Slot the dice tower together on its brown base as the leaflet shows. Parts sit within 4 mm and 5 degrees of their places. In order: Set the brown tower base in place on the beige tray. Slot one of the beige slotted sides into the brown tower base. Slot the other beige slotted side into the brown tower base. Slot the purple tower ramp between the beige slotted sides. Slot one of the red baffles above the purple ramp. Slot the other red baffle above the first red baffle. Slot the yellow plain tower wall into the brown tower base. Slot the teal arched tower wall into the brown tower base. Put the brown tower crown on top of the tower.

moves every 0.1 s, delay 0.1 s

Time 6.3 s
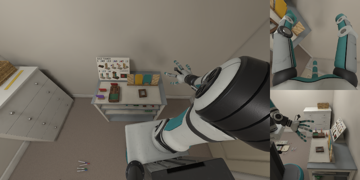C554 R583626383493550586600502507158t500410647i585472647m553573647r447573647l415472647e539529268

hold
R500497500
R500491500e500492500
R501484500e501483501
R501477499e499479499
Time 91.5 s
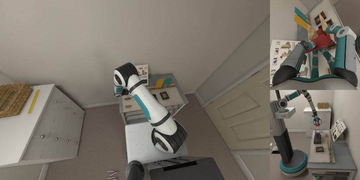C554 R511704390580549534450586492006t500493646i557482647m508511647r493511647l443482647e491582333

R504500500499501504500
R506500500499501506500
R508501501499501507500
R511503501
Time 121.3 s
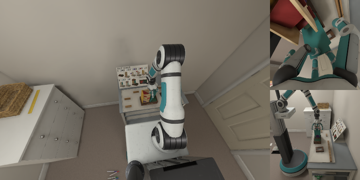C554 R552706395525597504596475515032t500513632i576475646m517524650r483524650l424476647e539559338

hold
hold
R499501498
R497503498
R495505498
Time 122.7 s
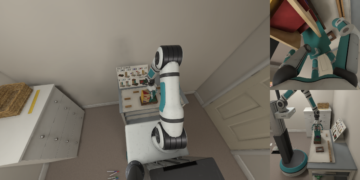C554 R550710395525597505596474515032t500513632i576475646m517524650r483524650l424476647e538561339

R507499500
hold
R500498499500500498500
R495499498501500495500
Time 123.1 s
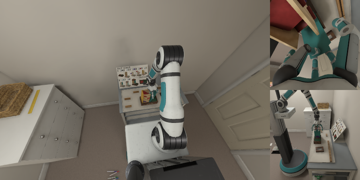C554 R552710395525597505596475515031t500513633i576475646m517524650r483524650l424476647e539562339

R487500497501500492500
R481500496502500490500
R479501496502500490500
R480502496502500490500
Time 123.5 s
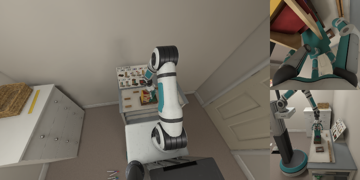C554 R547710394535593506592464514031t500513632i576475646m517524650r484524649l424476647e532563340

R484501496501500491500
R487500497501500494500
R493499498501500497500
hold
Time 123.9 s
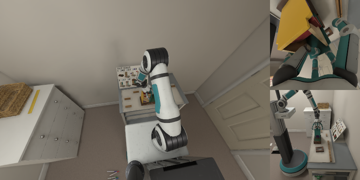C554 R540710393547588508587453513031t500513633i576475646m517524650r483524649l424476647e524565340

hold
R502501499
R501502499
R502504499500500501500
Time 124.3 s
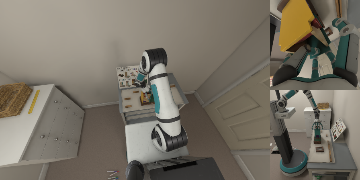C554 R540710393548588508587452513031t500513633i576475646m517524650r483524649l424476647e523566340

R502505499
R502505499
R502503499500500501500
hold
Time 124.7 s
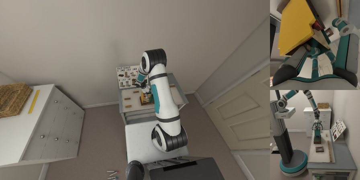C554 R540713393547588508587452513031t500513633i576475646m517524650r483524649l424476647e523567341

hold
hold
Rt500499500m507509501r493509501
Rt500501500m506508500r494508500
Rt500500501
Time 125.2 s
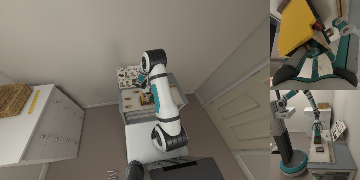C554 R540713393547588508587453513033t500513633i576475646m517525650r483525650l424476647e523568341

R501500499t500501500m505508499r494508499
Rt500499500m505507498r495507499
Rt500500499m505506498r495507498
Rm505506498r494507498
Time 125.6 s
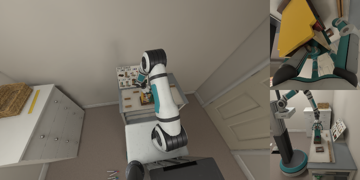C554 R540713393546588508587453513049t500513633i576475646m524534649r475535649l424476647e523568342

Rm505507498r495506498
Rr496505499
hold
hold
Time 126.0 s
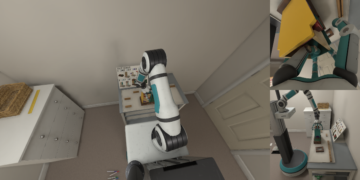C554 R540713393546588508587453513061t500513632i576475646m530541647r470542647l424476647e523568342

hold
R501497499
R500495499
R500490499
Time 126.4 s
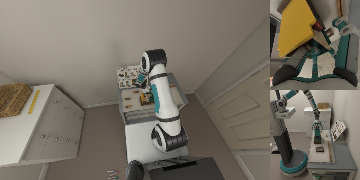C554 R540713393546588508587453513063t500513632i576475646m531543647r469543647l424476647e523567341

R500484499
R501477499
R504473499
R512475502499500502500
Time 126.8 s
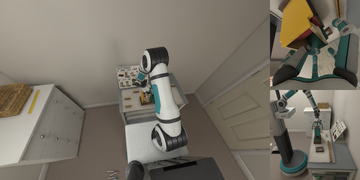C554 R540707393546588508587453513063t500513632i576475646m531543647r469543647l424476647e524563338

R522481506499499504500
R534492510499499507500
R543503512498499509500
R549514514498498509500
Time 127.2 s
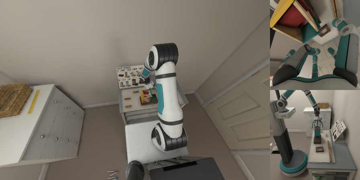C554 R548699396541591508590458515063t500513632i576475646m531543647r469543647l424476647e532557335

R551522514498497509500
R551526514498498510500
R550528514498498510500
R548531514499497510500
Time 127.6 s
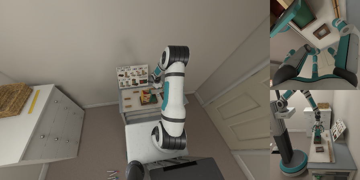C554 R569708402527596505594473519063t500513632i576475646m531543647r469543647l424476647e548564341

R547533513499497510500
R545535512498498510500
R541537511498498509500
R533539509499498508500
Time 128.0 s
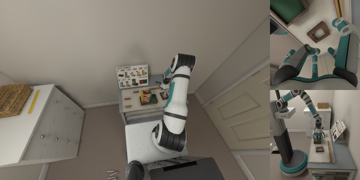C554 R589723408511599502597488522063t500513632i576475646m531543647r469543647l424476647e564579347

R525538507499498507500
R516533504499498504500
R508526501500499502500
R502517500
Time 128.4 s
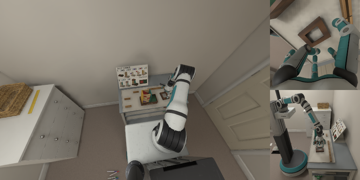C554 R600740411501600499597499525063t500513632i576475646m531543647r469543647l424476647e574599350

R500509499
R500503499
hold
hold
